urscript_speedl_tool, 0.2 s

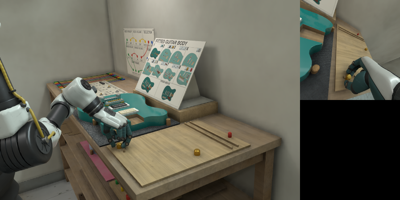R -136 407 835, 0 100 0, 100 0 -3, 20, tips 15 29 124, 23 65 125, 6 64 126, -10 40 66, -21 39 59. Base. Camera 1272, -2 30 95, 100 7 0

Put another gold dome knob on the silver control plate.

speedl(in_tool([-0.005, 0.002, -0.004, 0.00, 0.00, 0.00]), a=5)
rq_move(225)
set_thumb([0.000, 0.007, -0.004])
set_index([0.000, -0.007, -0.003])
set_middle([0.000, -0.006, 0.001])
set_ring([0.000, 0.000, 0.000])
set_little([0.000, 0.000, 0.000])
set_base([0.000, 0.000, 0.00])
